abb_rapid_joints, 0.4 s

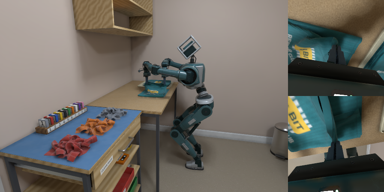R joints 105 23 -88 120 -74 89 98, 314 -28 901, -1 1 -100, -1 -100 -1, 3. L joints 99 2 -89 62 98 -96 -119, 518 -30 904, -1 0 -100, 0 -100 0, 3. Torso joints 256. Base. Camera -24 1881 1303, 28 -92 -27, -96 -28 -2
T_ROB_R: MoveAbsJ [104.6,22.5,-88.3,119.7,-74.4,89.1,97.9], vmax, fine, tool0;
T_ROB_R: g_MoveTo 3.4;
T_ROB_L: MoveAbsJ [99.0,2.0,-88.5,62.2,97.5,-96.0,-119.4], vmax, fine, tool0;
T_ROB_L: g_MoveTo 3.5;
Set_torso [255.5];
Set_base [0.0,0.0,0.0];

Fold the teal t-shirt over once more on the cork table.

T_ROB_R: MoveAbsJ [100.1,33.3,-90.8,127.3,-80.4,85.0,94.9], vmax, fine, tool0;
T_ROB_R: g_MoveTo 1.6;
T_ROB_L: MoveAbsJ [96.0,-7.4,-90.9,53.0,94.5,-95.0,-119.8], vmax, fine, tool0;
T_ROB_L: g_MoveTo 2.2;
